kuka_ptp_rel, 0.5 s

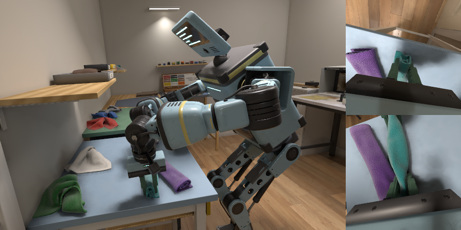R joints 105 -15 -74 50 -100 69 -31, 545 219 779, -4 50 -87, 100 0 -5, 21. L joints 127 58 -105 86 100 -78 -64, 550 386 778, -5 -11 -99, 100 0 -5, 22. Torso joints 308. Base. Camera 566 949 1162, -17 -95 -25, -98 19 -5

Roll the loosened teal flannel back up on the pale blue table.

R: PTP_REL {A1 1.09, A2 0.26, A3 0.47, A4 0.82, A5 0.43, A6 0.96, A7 0.75}
R: GRIP(18.9)
L: PTP_REL {A1 1.30, A2 0.50, A3 0.66, A4 1.31, A5 -0.46, A6 -1.41, A7 1.05}
L: GRIP(20.2)
